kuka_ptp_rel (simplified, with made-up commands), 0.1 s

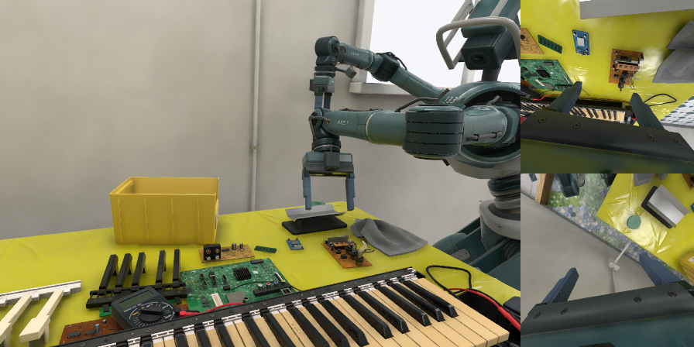R joints 120 0 -100 62 -59 96 -119, 479 41 1036, 0 0 -100, 0 100 0, 110. L joints 90 67 -93 113 79 -116 162, 368 397 858, -22 45 -87, -89 -46 -2, 88. Torso joints 275. Camera 242 1123 1105, 37 -90 -24, -92 -39 3

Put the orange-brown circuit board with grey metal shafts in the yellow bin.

L: PTP_REL {A1 -1.45, A2 0.65, A3 -0.21, A4 0.82, A5 0.44, A6 0.88, A7 3.02}
